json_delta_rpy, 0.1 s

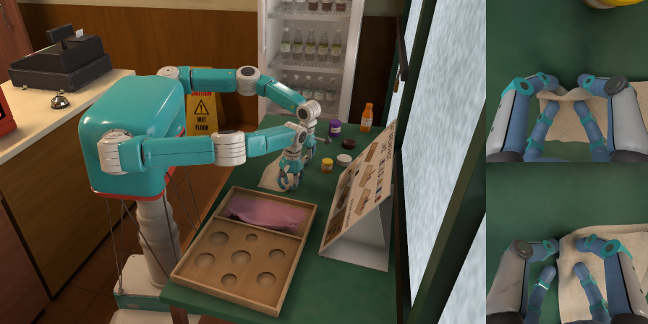R 545 -24 14, -3 1 -100, -45 89 2, 28, tips 0 -20 123, 22 0 123, 0 21 124, -28 0 124. L 598 151 14, -4 1 -100, 46 -89 -3, 34, tips 0 25 124, 22 0 123, 0 -22 123, -20 0 123. Base. Camera 520 -1123 841, -11 83 -55, 99 11 -3

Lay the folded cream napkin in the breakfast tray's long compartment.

{"right": {"grip": 0.14, "thumb": {"thumb_x": 0.0, "thumb_y": 1.5, "thumb_z": 0.0}, "index": {"index_x": -1.3, "index_y": 0.0, "index_z": 0.1}, "middle": {"middle_x": 0.0, "middle_y": -1.6, "middle_z": 0.1}}, "left": {"grip": 0.18, "thumb": {"thumb_x": 0.0, "thumb_y": -1.6, "thumb_z": -0.6}, "index": {"index_x": -1.4, "index_y": 0.0, "index_z": 0.0}, "middle": {"middle_x": 0.0, "middle_y": 1.4, "middle_z": 0.0}, "ring": {"ring_x": 1.5, "ring_y": 0.0, "ring_z": 0.0}}}
